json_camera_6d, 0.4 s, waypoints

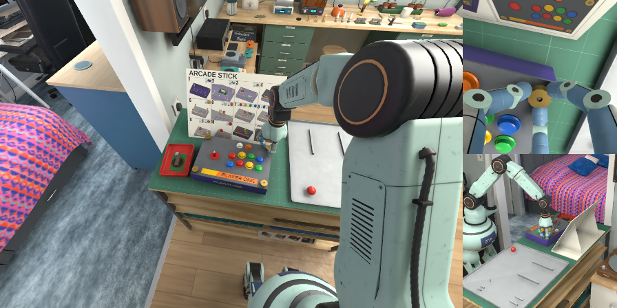R 158 -28 743, 0 56 83, 89 38 -26, 20, tips 0 -19 146, 16 8 146, -15 9 146. Base. Camera 673, 0 -56 -83
{"arm": {"position": [0.158, -0.028, 0.743], "rotation": [0.460, -0.734, 0.499, 0.888, 0.382, -0.258], "gripper": 0.020, "thumb": [0.000, -0.019, 0.146], "index": [0.016, 0.008, 0.146], "middle": [-0.015, 0.009, 0.146]}, "base": [0.000, 0.000, 0.000]}

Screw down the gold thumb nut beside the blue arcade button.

{"arm": {"position": [0.157, -0.028, 0.743], "rotation": [0.138, -0.819, 0.557, 0.990, 0.115, -0.076], "gripper": 0.030, "thumb": [0.000, -0.024, 0.146], "index": [0.020, 0.011, 0.146], "middle": [-0.020, 0.011, 0.146]}, "base": [0.000, 0.001, 0.000]}
